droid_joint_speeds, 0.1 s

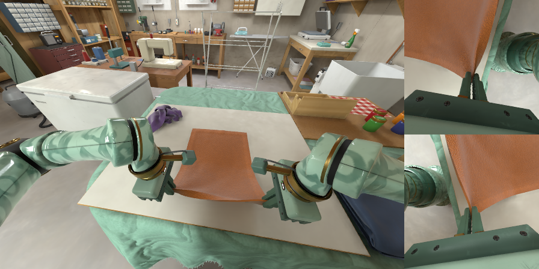R joints 77 45 -64 142 121 -123 42, 354 -135 932, 12 16 -98, 99 1 12, 4. L joints 78 42 -66 141 121 -124 46, 354 124 932, 11 -15 -98, -99 0 -11, 6. Torso joints 258. Base. Head 8 42. Camera 183 12 1299, 74 10 -67, 14 -99 0

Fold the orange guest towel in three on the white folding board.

[0.34, 0.00, 0.19, 0.00, 0.46, -0.05, 0.11, 0.94, 0.35, 0.05, 0.17, 0.03, 0.41, 0.05, 0.01, 0.93, 0.013, 0.000, 0.000, 0.00, 0.00, 0.00]
